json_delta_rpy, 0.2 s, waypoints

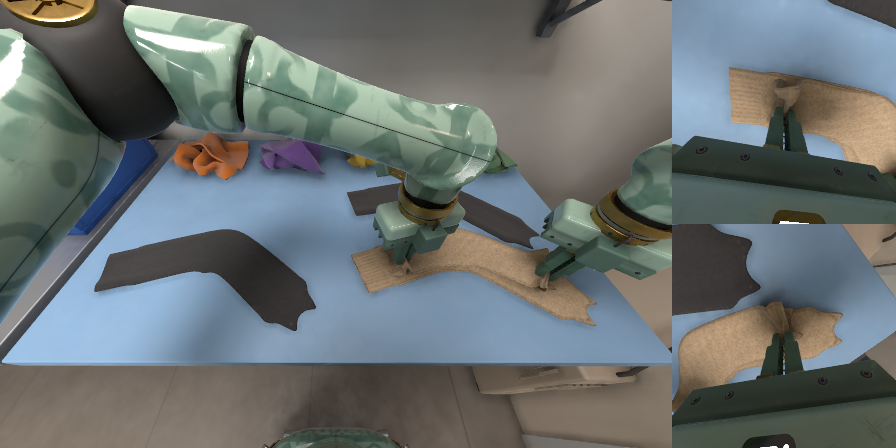R 420 -354 831, 1 0 -100, -61 -79 -1, 4. L 450 -116 830, 0 -1 -100, 27 -96 1, 4. Base. Head 0 50. Camera 240 0 1167, 64 0 -77, 0 -100 0

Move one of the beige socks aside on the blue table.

{"right": {"position": {"x": -6.9, "y": 2.8, "z": -2.1}, "grip": 0.06}, "left": {"position": {"x": -3.4, "y": 0.3, "z": -1.6}, "rotation": {"roll": 0.0, "pitch": 0.0, "yaw": 0.5}, "grip": 0.00}, "base": {"forward": 0.1, "left": 0.1, "turn_left": 0.0}}
